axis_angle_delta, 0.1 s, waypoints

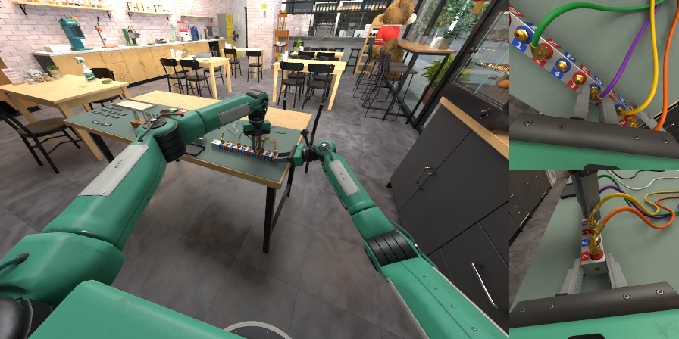R 767 90 20, 12 92 -38, 99 -13 0, 35. L 786 190 50, 0 0 -100, 41 -91 0, 15. Camera 139 23 470, 74 20 -64, 26 -97 0

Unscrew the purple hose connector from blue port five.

right position: 0.0 0.0 0.0; rotation: -0.79 0.55 0.29 0.1; gripper: 2.4
left position: 0.0 0.0 0.0; rotation: 0.00 0.01 1.00 16.4; gripper: 1.8
